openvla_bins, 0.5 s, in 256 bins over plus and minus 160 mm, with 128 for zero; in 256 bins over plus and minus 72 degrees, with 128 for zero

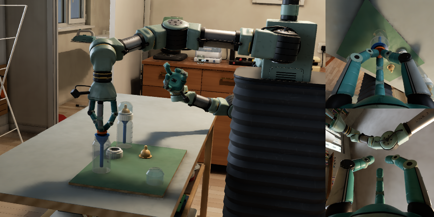R 32 -144 1715, -17 -34 -93, 49 -84 21, 30, tips 0 -23 146, 20 11 146, -20 12 146. L -197 58 1428, -4 97 23, -86 -15 49, 6, tips 0 11 146, 9 -5 146, -10 -6 146. Camera 565, 5 -97 -23

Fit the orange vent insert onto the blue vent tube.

128 128 128 128 128 128 54 128 128 128 128 128 128 128 128 128 128 137 129 128 128 128 0 128 128 128 128 128 128 128 128 128
